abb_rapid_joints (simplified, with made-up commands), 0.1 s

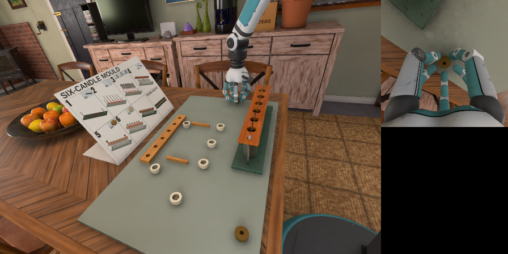R joints 25 58 86 0 36 -25, 595 -249 41, 0 0 -100, 100 1 0, 40, tips 0 -27 147, 26 -9 147, 17 23 147, -17 23 147, -27 -9 147. Torso joints 756. Base. Camera 275 525 455, 52 -64 -56, -82 -56 -12
MoveAbsJ [25.0,58.5,85.8,0.0,35.7,-25.4], v10, fine, tool0;
g_MoveTo 39.9;
Set_thumb [0.0,-26.9,146.8];
Set_index [26.3,-8.7,146.9];
Set_middle [16.8,23.4,146.8];
Set_ring [-16.8,22.7,146.7];
Set_little [-26.6,-8.8,146.6];
Set_torso [756.0];
Set_base [0.0,0.0,0.0];

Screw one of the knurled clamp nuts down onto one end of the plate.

MoveAbsJ [24.9,59.7,85.3,0.0,34.9,-25.3], v150, fine, tool0;
g_MoveTo 34.9;
Set_thumb [0.0,-25.9,146.8];
Set_index [24.3,-7.7,146.9];
Set_middle [15.9,22.4,146.8];
Set_ring [-15.8,21.7,146.7];
Set_little [-25.7,-7.7,146.6];
Set_base [-0.2,-0.2,0.0];
